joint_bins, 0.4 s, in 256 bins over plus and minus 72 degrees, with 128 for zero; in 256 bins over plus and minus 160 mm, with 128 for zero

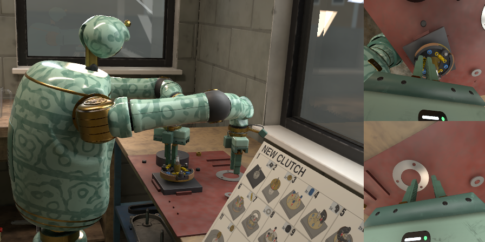R joints 110 10 -110 68 -101 91 38, 585 -53 51, 0 0 -100, -17 -99 0, 36. L joints 100 7 -88 113 127 -116 16, 360 -27 79, 2 3 -100, 79 -62 0, 9. Torso joints 254. Base. Camera -57 -1375 571, 31 92 -24, 95 -30 5

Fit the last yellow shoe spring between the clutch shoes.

128 128 128 128 128 128 128 83 127 128 127 128 126 129 128 0 128 128 128 128
